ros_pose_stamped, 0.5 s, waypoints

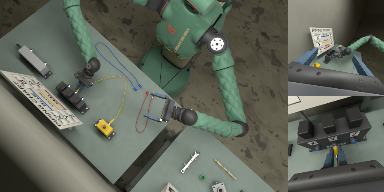R 817 -250 59, 67 -4 -74, -5 -100 0, 13. L 694 171 381, 36 -93 -7, -93 -36 -3, 110. Camera 1049 240 1634, -28 -9 -95, -63 77 11
right_pose: {position: {x: 0.8170, y: -0.2503, z: 0.0587}, orientation: {x: 0.932, y: -0.025, z: 0.361, w: 0.011}}
right_gripper: {position: 0.0132}
left_pose: {position: {x: 0.6939, y: 0.1711, z: 0.3812}, orientation: {x: 0.597, y: -0.423, z: 0.569, w: 0.376}}
left_gripper: {position: 0.1100}

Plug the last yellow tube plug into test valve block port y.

right_pose: {position: {x: 0.8221, y: -0.2503, z: 0.0587}, orientation: {x: 0.931, y: -0.025, z: 0.365, w: 0.011}}
right_gripper: {position: 0.0000}
left_pose: {position: {x: 0.6944, y: 0.1710, z: 0.3808}, orientation: {x: 0.597, y: -0.422, z: 0.569, w: 0.376}}
